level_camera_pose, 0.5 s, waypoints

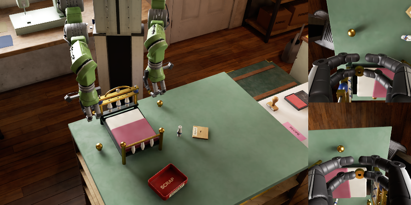R -229 981 948, 0 100 -1, -46 1 89, 8, tips 18 -17 128, 18 6 126, -18 15 130, -18 -16 130. L 33 982 1106, 0 100 -1, 46 -1 -89, 9, tips 18 17 128, 18 -8 127, -18 -16 130, -18 16 130. Base. Camera 1117, 2 69 73, 100 -3 0
R443745487500600499454501589008t500500500i500500500m500500500r500500500 L508746526500600499546499411009t500500500i500500500m500500500r500500500 B500500500

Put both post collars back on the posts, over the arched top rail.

R445734502500600500454500589008m500492496r500508496 L494734529500600500546500411009t500500501m500508496r500492497
